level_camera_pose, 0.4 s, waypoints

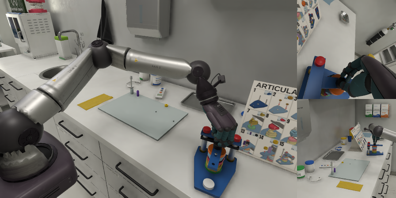R 233 404 454, -1 100 0, 60 1 -80, 6, tips 16 37 125, 25 60 127, 6 56 125, -10 40 66, -21 39 60. Base. Camera 549, 0 48 88, 100 1 0
R558601364499600500560501420006t500500500i500500500m500500500r500500500l500500500 B500500500

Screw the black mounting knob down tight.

R558602364500600499523499403002t501502499i499496499m500500501
